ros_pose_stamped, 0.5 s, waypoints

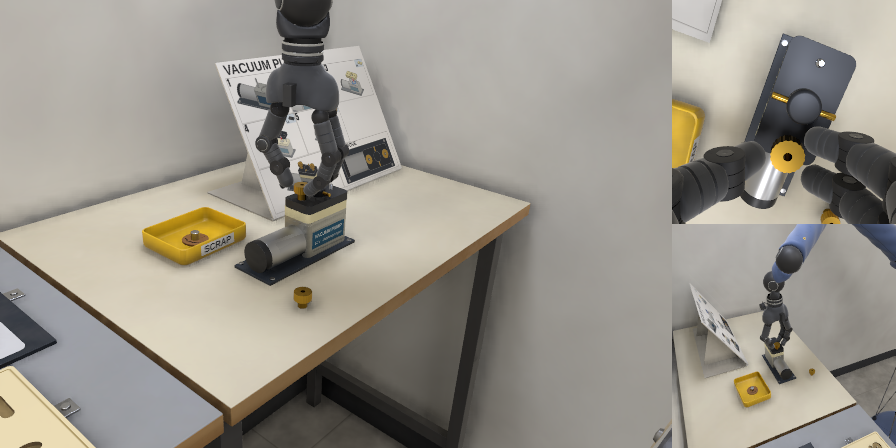R 786 -86 132, -1 0 -100, -84 -55 1, 27, tips 0 -25 176, 15 24 178, -15 24 178. Base. Camera 71 351 444, 74 -53 -42, -56 -83 5
pose: {position: {x: 0.7856, y: -0.0862, z: 0.1320}, orientation: {x: 0.880, y: -0.475, z: -0.002, w: 0.003}}
gripper: {position: 0.0265}
thumb: {thumb_x: 0.0000, thumb_y: -0.0251, thumb_z: 0.1762}
index: {index_x: 0.0152, index_y: 0.0238, index_z: 0.1775}
middle: {middle_x: -0.0152, middle_y: 0.0240, middle_z: 0.1781}
base: {forward: 0.0000, left: 0.0000, turn_left: 0.000}

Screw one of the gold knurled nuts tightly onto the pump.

pose: {position: {x: 0.7833, y: -0.0854, z: 0.1314}, orientation: {x: 1.000, y: 0.018, z: 0.001, w: 0.001}}
gripper: {position: 0.0264}
thumb: {thumb_x: 0.0000, thumb_y: -0.0246, thumb_z: 0.1762}
index: {index_x: 0.0152, index_y: 0.0232, index_z: 0.1775}
middle: {middle_x: -0.0152, middle_y: 0.0241, middle_z: 0.1780}
